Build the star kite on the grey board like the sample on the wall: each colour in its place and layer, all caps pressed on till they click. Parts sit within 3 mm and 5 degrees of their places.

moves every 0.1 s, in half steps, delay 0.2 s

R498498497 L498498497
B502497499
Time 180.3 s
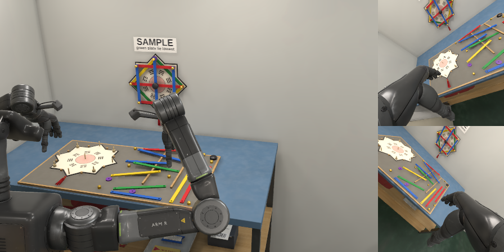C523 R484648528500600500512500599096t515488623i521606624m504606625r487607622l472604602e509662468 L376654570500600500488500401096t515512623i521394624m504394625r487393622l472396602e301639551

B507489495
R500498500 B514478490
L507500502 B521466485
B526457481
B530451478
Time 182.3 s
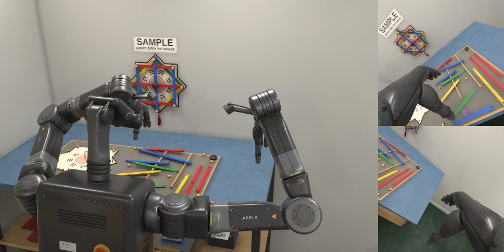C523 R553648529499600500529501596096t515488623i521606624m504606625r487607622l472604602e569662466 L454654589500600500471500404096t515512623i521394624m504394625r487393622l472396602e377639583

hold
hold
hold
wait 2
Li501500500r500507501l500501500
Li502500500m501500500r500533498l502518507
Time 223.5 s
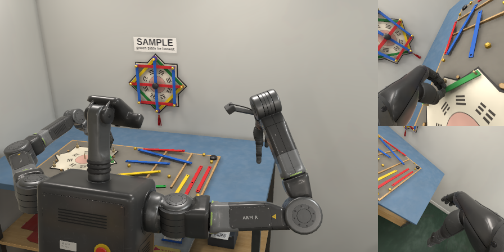C523 R553648529499600500529501596096t515488623i521606624m504606625r487607622l472604602e569662465 L401707664501599516414509449000t516456622i523444624m507441626r490457556l478458551e342671578

Lt500513502i500492501m500493500r500501507l501502507
hold
Lm500498500r500500504
Ll500500501
hold
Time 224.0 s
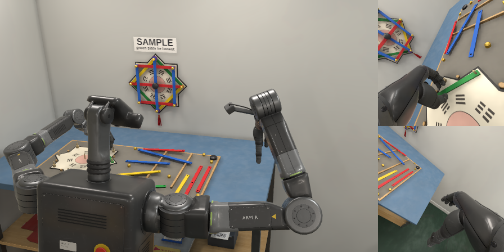C523 R553648529499600500529501596096t515488623i521606624m504606625r487607622l472604602e569662465 L400707664501599516414509449022t515471624i523434625m506434625r490459565l479461559e342671578

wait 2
L500498497500502503500
L500498497498504504500
L502498499496504505500
L502500499495506506500
L503500498496506508500
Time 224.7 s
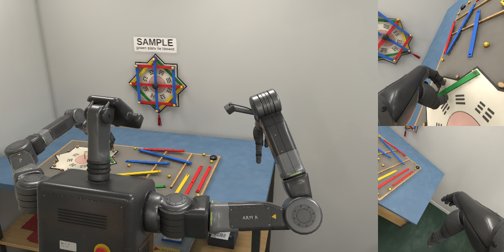C523 R553648529499600500529501596096t515488623i521606624m504606625r487607622l472604602e569662465 L400707663499599515413507450023t515472624i523434625m507434625r490459566l479461559e342671579

L502500499496506508500
L502498499496504508500
L502500499496504505500
L502502499498504504500
L502506499m500500501
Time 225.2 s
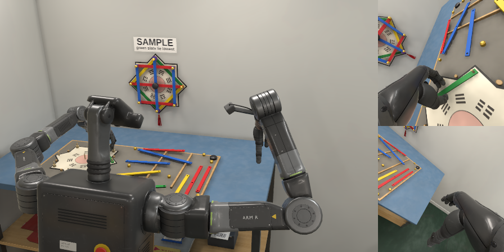C523 R553648529499600500529501596096t515488623i521606624m504606625r487607622l472604602e569662465 L401708663493599511411499454023t515472624i523434625m506434625r490459566l479461559e347669581

L500506497
hold
hold
Lt500497500i500503500m500503500
Lt500495500i500505500m500505500
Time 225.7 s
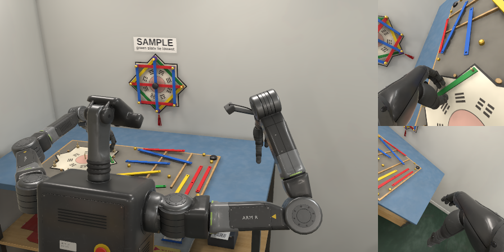C523 R553648529499600500529501596096t515488623i521606624m504606625r487607622l472604602e569662465 L401709663492599511411498455022t515472624i523434625m506435625r490459566l479461559e348670581

Li500505500m500505500
Lt499495500i500505500m500505500
Lt499495500i500505500m500505500
Lt500495500i500505500m500505500
Lt500495500i500506500m500505500
Lt500495500i500506500m500505500
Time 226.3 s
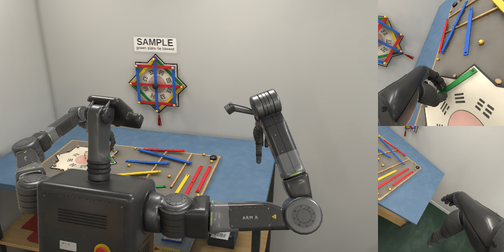C523 R553648529499600500529501596096t515488623i521606624m504606625r487607622l472604602e569662465 L401709663492599510410498456007t515464625i523442626m506443626r490459566l479461559e348670581

Lt500495500i500505500m500504500
Lt500497499i500503499m500502499
Lt501492497i499505498m500504498r500500498l500500498
Lt501490497i499505498m500506498r500500497
Lt501490497m500505498l501500497
